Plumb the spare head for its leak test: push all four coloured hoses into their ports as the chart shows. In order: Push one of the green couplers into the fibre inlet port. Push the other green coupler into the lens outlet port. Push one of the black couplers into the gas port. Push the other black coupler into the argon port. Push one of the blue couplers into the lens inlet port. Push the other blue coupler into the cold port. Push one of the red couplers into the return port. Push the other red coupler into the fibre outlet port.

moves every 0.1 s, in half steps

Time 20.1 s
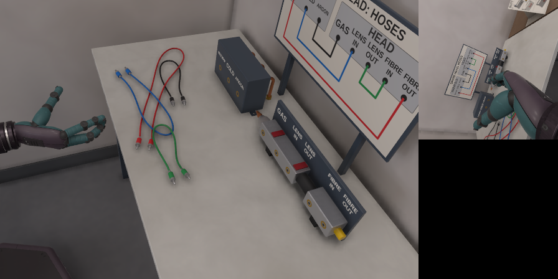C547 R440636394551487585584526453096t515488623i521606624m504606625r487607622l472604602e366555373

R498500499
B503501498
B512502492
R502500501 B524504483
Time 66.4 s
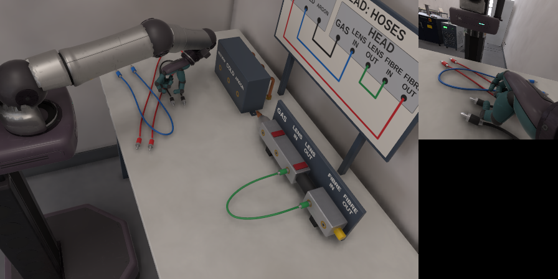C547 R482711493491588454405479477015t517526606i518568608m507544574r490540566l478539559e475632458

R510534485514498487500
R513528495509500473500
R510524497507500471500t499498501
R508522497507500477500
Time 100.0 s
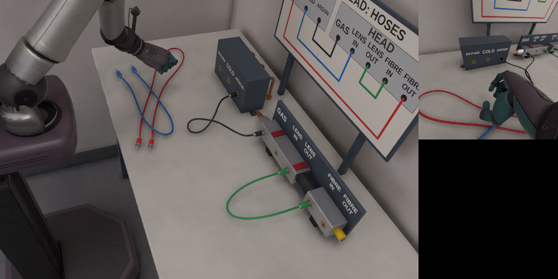C547 R473690513513584552597499477015t517526607i517567608m507544574r490540566l479539559e453576443

R387532541516430500500e533534510
R395544540516430502500e549554512
R409556540514434504500e565572511
R427564536514438504500e574588506
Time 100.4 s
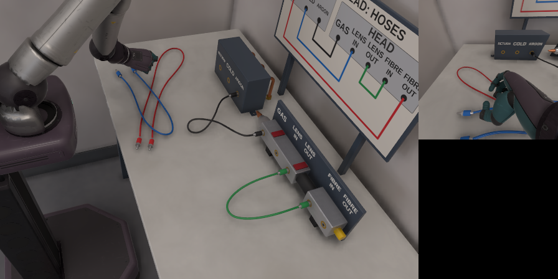C547 R453697521488579560598500519015t517526607i517567608m507544574r490540566l479539559e460584445

R454562529512448503500e570588500
R478556520510460503500
R493536509506476503500
R500518502504490500500
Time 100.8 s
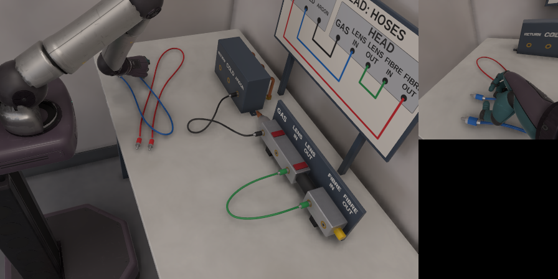C547 R446707525471576558590500545015t517526607i517567608m507544574r490540566l479539559e470597445

hold
hold
hold
hold
R501502506494500497500
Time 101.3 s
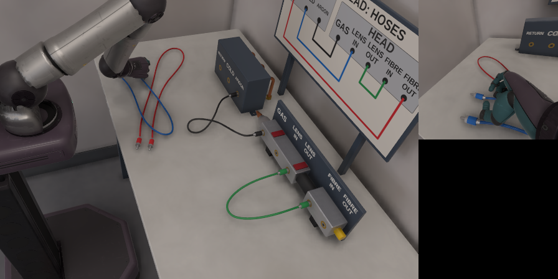C547 R446708525470575559589500546015t517526607i517567608m507544574r490540566l479539559e471598445

R498506514489500495500
R497510524481498490500
R497516530477498489500
R494524532477498489500
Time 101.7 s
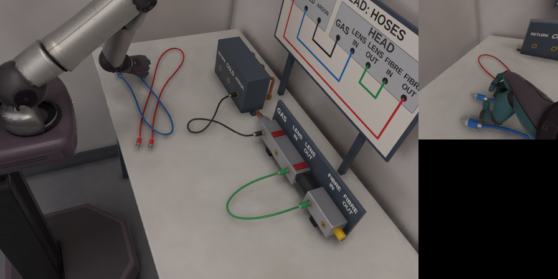C547 R446710529473582551589500546015t517526607i517567608m507544574r490540566l479539559e465595452

R495530530481500490500
R494532519
R495530511494500495500
R496520504
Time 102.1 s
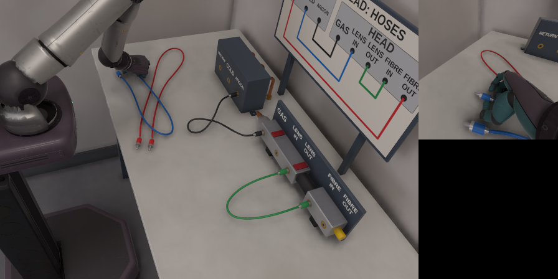C547 R445716533477587544589500546015t517526607i517567608m507544574r490540566l479539559e459596461

hold
R498500498500500500500
hold
hold
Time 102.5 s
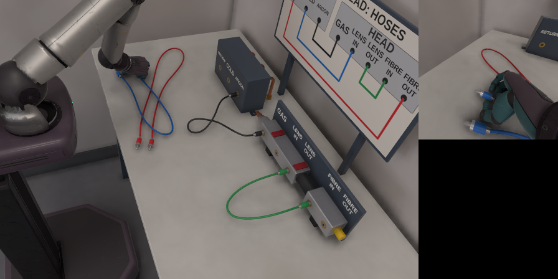C547 R445717533477587543589500547015t517526607i517567608m507544574r490540566l479539559e459597462

R498500498t500505500i501495500
R498502500
Ri500495500
Rt500502500i500495500
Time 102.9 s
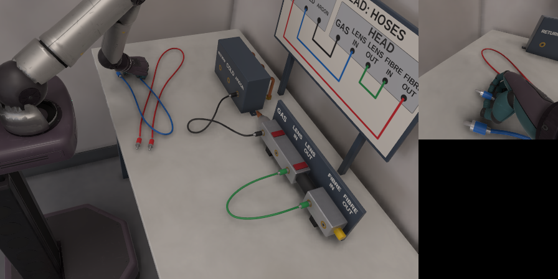C547 R445718534477587543589500547008t518530607i518563608m507544574r490540566l479539559e459597462

R498500498i500495500
Rt500502500i501495500
Rt500501499i501497499
Rt501508496i502492496m500500497r500500498l500500498
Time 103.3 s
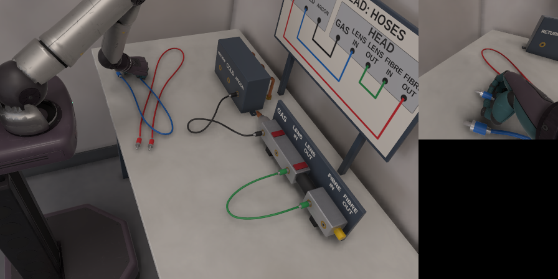C547 R445718534477587543589500547005t518531607i519559608m507544574r490540566l479539559e459597462

Rt501514493i502487492r500500497
Rm500500497r500500497l500500497
Rt501508497i502492496m500500497r500500497
Rt500506498i501493497m500500497r500500497l501500498
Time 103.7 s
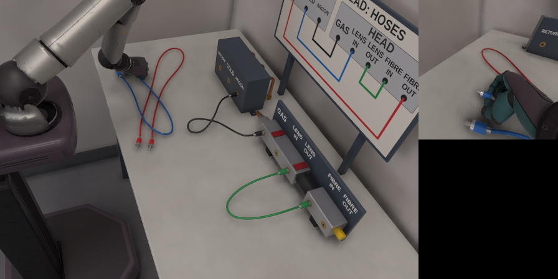C547 R445718534477587543589500547003t518533606i519558607m507544570r490540563l479540556e459598462

R500494498m500500497r500500497l501501498
R498486498m500500497r500500497l500501498
R498476500t500507496m500500497r500500497l500500498
R498468504m500500497l500500498
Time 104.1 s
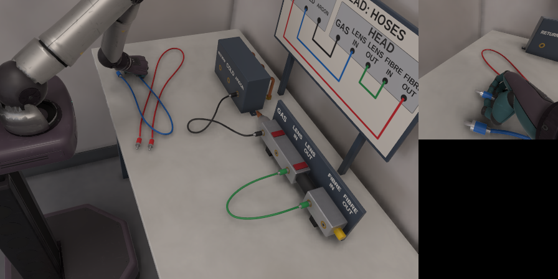C547 R445716534477587543589500547003t518533607i518558608m507544566r491540559l479540554e459596461

R498474502m500500497r500501498l500501498
hold
R498494498t501507497m500501498r499501499l500501499
hold
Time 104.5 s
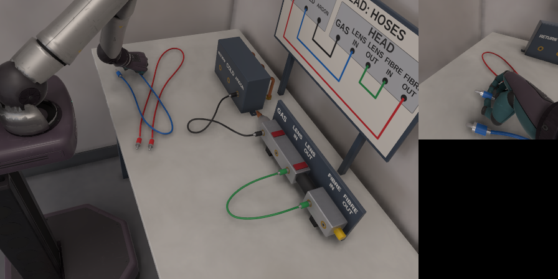C547 R445713534477587543588500547003t517533606i518558608m507544563r490541557l479541552e457593461

Rr499501499
R500496498500502500500i502491496l500500499
R502490498502510500500t501508496r500502499
R506482501504518502500i502490495
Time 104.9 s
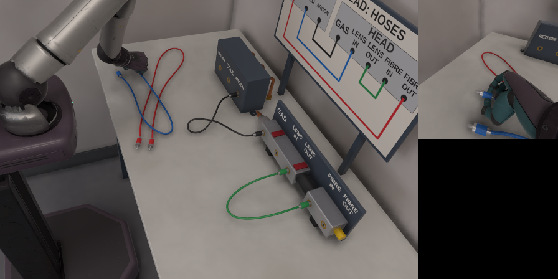C547 R445712534478587544589500545004t518533606i519558609m507545562r490542556l478542551e457592461

R510470501508528503500
R516462502508536503500
R520454502510542501500
R524448501512544501500
